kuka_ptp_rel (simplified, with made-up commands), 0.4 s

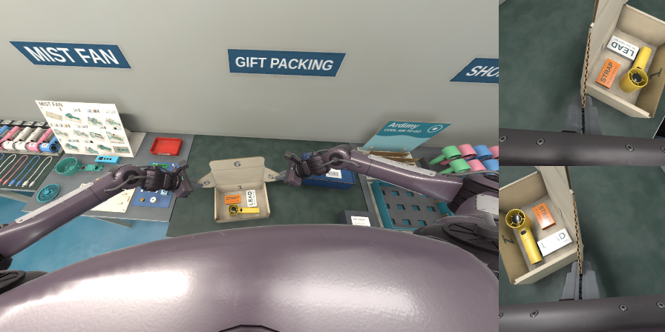R joints 37 63 -72 103 -37 -5 46, 429 -167 969, 21 51 -83, 92 -40 -1, 2. L joints 28 63 -61 103 -41 -6 42, 428 181 968, 22 -51 -83, -91 -41 1, 2. Torso joints 944. Base. Head -6 60. Camera 121 -6 1637, 49 -5 -87, -10 -99 0

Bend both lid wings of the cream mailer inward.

R: PTP_REL {A1 -9.22, A2 3.37, A3 -0.37, A4 9.36, A5 16.75, A6 -14.00, A7 6.58}
R: GRIP(0.0)
L: PTP_REL {A1 -10.11, A2 3.28, A3 -0.09, A4 9.68, A5 17.47, A6 -13.64, A7 7.10}
L: GRIP(0.4)
